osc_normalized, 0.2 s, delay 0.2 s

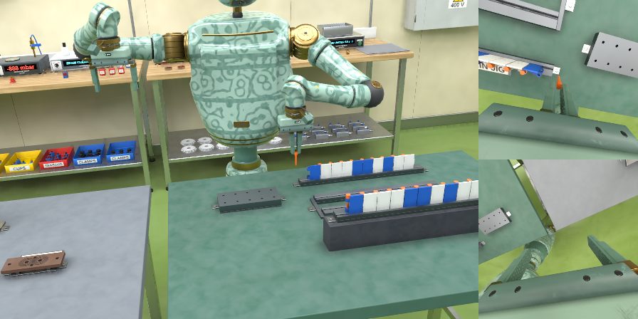R 382 -369 1240, 0 0 -100, 0 -100 0, 110. L 332 190 987, 1 0 -100, 20 -98 1, 10. Camera 1748 113 1590, -91 -7 -41, -6 100 -6

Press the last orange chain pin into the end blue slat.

[0.000, 0.000, 0.000, 0.000, 0.000, 0.000, -1.00, -0.014, 0.055, -0.037, 0.000, 0.000, 0.000, 1.00]
